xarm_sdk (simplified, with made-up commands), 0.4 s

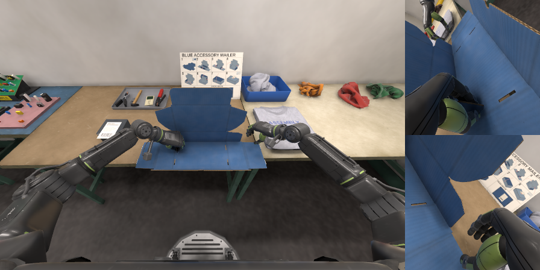R 564 -258 42, 19 12 -97, 83 51 23, 36, tips 15 21 125, 21 72 125, 4 72 125, -12 73 122, -27 75 109. L 514 124 18, 26 2 -96, -10 99 -1, 0, tips 15 -39 123, 20 -51 124, 5 -51 125, -12 -51 121, -28 -51 109. Base. Head 0 48. Camera 98 -2 582, 67 0 -74, 0 -100 0
right.set_servo_cartesian([563.8, -257.7, 41.9, 166.7, -0.1, 121.8])
right.set_gripper_position(316)
right.move_thumb(14.8, 21.3, 124.6)
right.move_index(21.4, 71.8, 125.3)
right.move_middle(4.2, 72.2, 125.3)
right.move_ring(-12.3, 72.9, 122.0)
right.move_little(-27.3, 74.8, 109.3)
left.set_servo_cartesian([514.1, 124.3, 17.8, -179.5, 15.4, -174.0])
left.set_gripper_position(0)
left.move_thumb(14.9, -39.2, 123.1)
left.move_index(19.9, -51.1, 123.7)
left.move_middle(5.0, -51.1, 125.4)
left.move_ring(-12.3, -51.2, 121.3)
left.move_little(-28.0, -50.7, 108.7)
base.move(0.0, 0.0, 0.0)
head.move(-0.1, 47.9)

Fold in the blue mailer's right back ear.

right.set_servo_cartesian([573.2, -228.6, 40.1, 159.8, 0.4, 129.0])
right.set_gripper_position(313)
right.move_thumb(15.0, 21.5, 124.6)
right.move_index(21.4, 72.1, 125.3)
right.move_middle(4.2, 73.0, 125.3)
right.move_ring(-12.4, 72.8, 122.0)
right.move_little(-27.2, 74.7, 109.3)
left.set_servo_cartesian([514.0, 126.7, 5.2, -179.9, 14.8, -173.8])
left.move_thumb(18.0, -66.0, 110.4)
left.move_index(19.7, -39.6, 118.7)
left.move_middle(5.0, -42.1, 120.9)
left.move_ring(-11.9, -48.2, 120.1)
left.move_little(-27.0, -49.0, 108.5)
base.move(0.1, -0.2, 0.0)
